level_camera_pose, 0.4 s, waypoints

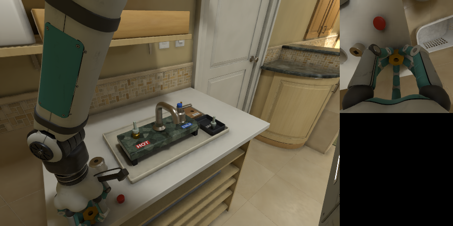R -206 448 245, 0 100 0, -62 0 -78, 32, tips 0 -24 147, 22 -8 146, 13 19 147, -14 20 146, -25 -8 147. Base. Camera 469, 0 51 86, 100 0 0
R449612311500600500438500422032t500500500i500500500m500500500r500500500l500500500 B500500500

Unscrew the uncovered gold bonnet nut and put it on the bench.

R449612311500600500439500421036t500498500i502499500m501501500r499502500l498500500
